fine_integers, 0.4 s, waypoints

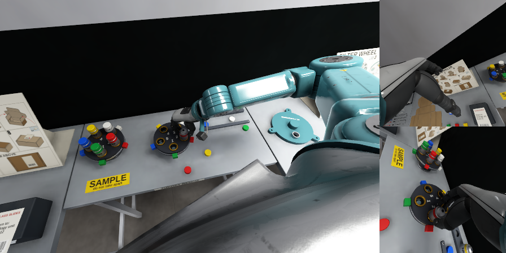R 389 -184 121, 0 -1 -100, 88 48 -1, 33, tips 13 22 124, 25 70 125, 6 71 125. L 445 350 529, 0 0 -100, -100 0 0, 96, tips 15 12 123, 21 -106 124, 4 -106 125. Base. Head -31 54. Camera 104 -39 590, 51 -31 -81, -52 -85 0
38913,-18379,12083,16077,26984,-143,3344,1290,2210,12408,2455,6996,12542,650,7112,12525,44543,35035,52882,22191,-22206,-4,9600,1515,1199,12309,2120,-10565,12424,411,-10618,12530,0,0,0,-5456,9387

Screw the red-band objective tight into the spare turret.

38989,-18397,12167,6820,30672,-82,3774,1490,2010,12408,2355,7296,12542,651,7303,12529,44576,35092,52853,22192,-22200,-3,9600,1515,1199,12309,2120,-10565,12424,411,-10618,12530,-12,-8,-3,-5428,9384
